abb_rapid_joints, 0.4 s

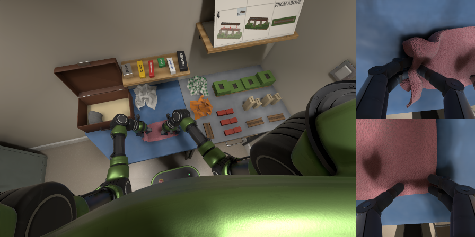R joints -19 -5 89 38 -74 100, 403 -43 22, 0 -2 -100, 3 -100 2, 42, tips 0 -29 145, 12 30 147, -12 30 147. L joints -1 -1 83 46 -87 81, 439 120 22, -1 -10 -99, -9 -99 10, 2, tips 0 9 142, 12 -10 145, -12 -10 145. Torso joints 756. Base. Camera 91 -14 939, 40 -10 -91, -24 -97 0
T_ROB_R: MoveAbsJ [-19.2,-4.9,88.7,38.1,-74.2,99.8], vmax, fine, tool0;
T_ROB_R: g_MoveTo 42.0;
T_ROB_R: Set_thumb [0.0,-29.5,145.4];
T_ROB_R: Set_index [11.5,29.7,147.0];
T_ROB_R: Set_middle [-11.5,29.6,147.0];
T_ROB_L: MoveAbsJ [-1.2,-0.8,82.7,45.9,-87.1,81.4], vmax, fine, tool0;
T_ROB_L: g_MoveTo 2.0;
T_ROB_L: Set_thumb [0.0,8.7,141.6];
T_ROB_L: Set_index [11.5,-10.2,144.6];
T_ROB_L: Set_middle [-11.5,-10.4,144.5];
Set_torso [756.1];
Set_base [0.0,0.0,0.0];

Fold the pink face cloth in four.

T_ROB_R: MoveAbsJ [-19.3,-4.8,88.1,38.1,-73.9,99.7], vmax, fine, tool0;
T_ROB_R: g_MoveTo 48.0;
T_ROB_R: Set_thumb [0.0,-34.9,147.0];
T_ROB_R: Set_index [11.5,30.7,146.9];
T_ROB_R: Set_middle [-11.5,28.9,147.0];
T_ROB_L: MoveAbsJ [-1.2,-0.7,82.6,45.9,-87.1,81.4], vmax, fine, tool0;
T_ROB_L: g_MoveTo 0.0;
T_ROB_L: Set_thumb [0.0,-10.2,131.1];
T_ROB_L: Set_index [11.5,5.0,137.3];
T_ROB_L: Set_middle [-11.5,6.0,136.6];
